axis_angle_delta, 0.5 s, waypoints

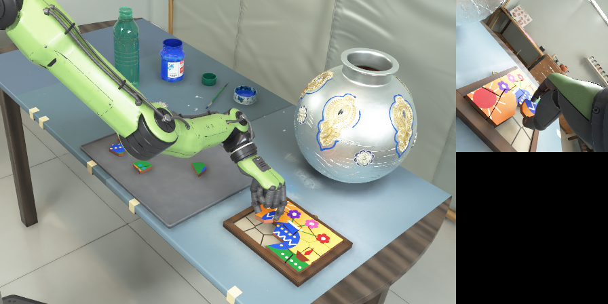R 259 -646 58, -28 -14 -95, -36 -90 23, 22, tips 15 22 124, 15 72 125, 7 45 63, -10 43 56. Base. Camera -746 -744 932, 80 16 -58, 25 -96 8

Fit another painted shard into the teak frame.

position: -0.6 -0.1 -1.4; rotation: 0.70 -0.01 -0.71 2.2; gripper: 0.6; thumb: 0.1 1.3 -0.2; index: 0.2 -1.2 -0.2; middle: 0.0 0.0 0.0; ring: 0.0 -0.1 0.0
base: 0.0 0.0 0.0
